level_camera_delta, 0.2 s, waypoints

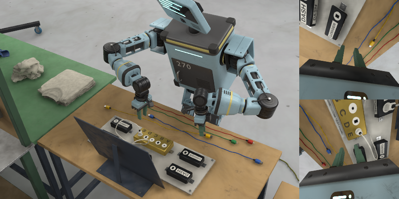R -137 1273 1438, -7 100 0, -67 -5 -74, 31. L 173 1273 1286, 5 99 -12, 34 10 94, 29. Base. Camera 1419, -5 63 78, 100 8 0

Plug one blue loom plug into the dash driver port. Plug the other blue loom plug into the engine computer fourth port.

R513505527512498513501 L552506483496503485503 B500500500
